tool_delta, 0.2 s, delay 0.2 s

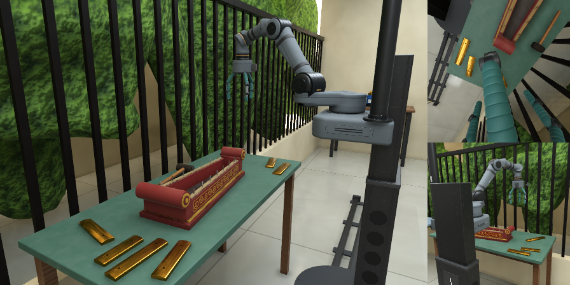R 146 149 1556, 0 100 2, -73 2 -68, 128. Base. Camera 526, 0 24 97, 100 1 0

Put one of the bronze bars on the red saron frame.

R501496500502493489460
